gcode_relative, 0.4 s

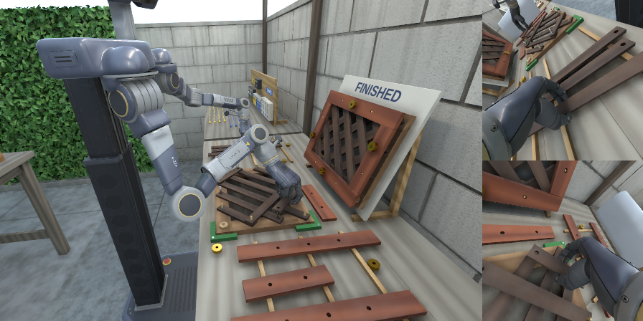R 498 -206 73, 2 2 -100, 71 -71 0, 26, tips 15 26 124, 24 67 126, 6 67 125, -10 43 56, -22 41 51. L 437 440 25, 0 0 -100, 0 100 0, 26, tips 15 -25 124, 24 -66 125, 7 -66 125, -10 -43 56, -22 -42 50. Base. Camera 273 -841 536, 10 90 -43, 99 -13 -4

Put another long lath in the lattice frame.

T1 G91 G1 X0.1 Y0.5 Z-9.3 A0.0 B0.0 C0.0 S11.0
T2 G91 G1 X0.0 Y0.0 Z0.0 A0.0 B0.0 C0.0 S10.9
